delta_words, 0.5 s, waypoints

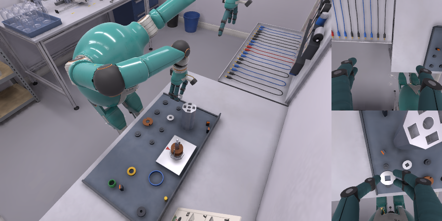R 49 615 628, 1 100 0, -59 0 -80, 26, tips 0 -21 145, 12 21 146, -12 22 146. L 287 426 906, 0 100 0, -55 0 -83, 126, tips 0 75 145, 12 -74 147, -12 -74 147. Base. Camera 728, -2 76 65, 100 2 0

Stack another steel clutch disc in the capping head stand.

R left 7 up 57 near 89 tipaway 1 cw 37 close 15t500512496i500491497m500490497 L down 1 B500500500
